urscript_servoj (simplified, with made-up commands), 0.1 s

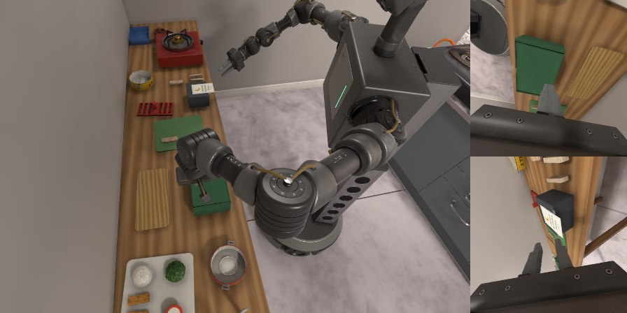R joints 69 68 -102 95 4 16 -7, 604 -347 141, 63 67 -38, -40 -14 -91, 26. L joints 108 50 -116 95 -63 17 67, 559 349 201, 9 -26 -96, 94 34 0, 0. Torso joints 763. Base. Camera 397 737 931, 6 -58 -82, -99 -15 4
right: servoj([1.2018, 1.1787, -1.7825, 1.6498, 0.0709, 0.2734, -0.1271])
right: rq_move(195)
left: servoj([1.8931, 0.8781, -2.0210, 1.6648, -1.0961, 0.3015, 1.1730])
left: rq_move(255)
set_torso([0.763])
set_base([0.000, 0.000, 0.0000])

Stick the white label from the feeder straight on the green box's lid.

right: servoj([1.1721, 1.1522, -1.7836, 1.6344, 0.0958, 0.2610, -0.1362])
left: servoj([1.8923, 0.8765, -2.0213, 1.6617, -1.0959, 0.3028, 1.1716])
set_base([0.000, 0.000, 0.0006])
